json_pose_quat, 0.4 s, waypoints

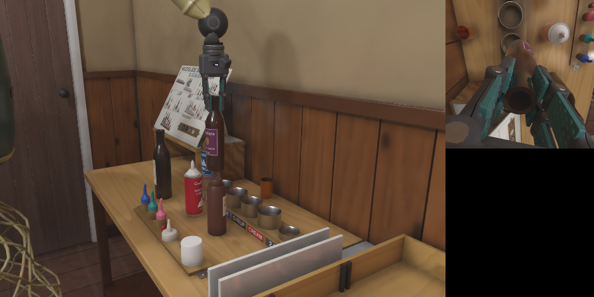R 760 -247 322, 0 0 -100, -98 18 0, 24. Camera 364 -1266 481, 37 89 -26, 92 -38 -1
{"arm": {"position": [0.760, -0.247, 0.322], "rotation": [0.000, 0.640, -0.769, 0.000], "gripper": 0.024}}

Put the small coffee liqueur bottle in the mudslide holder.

{"arm": {"position": [0.785, -0.250, 0.289], "rotation": [0.000, 0.616, -0.788, 0.004], "gripper": 0.000}}
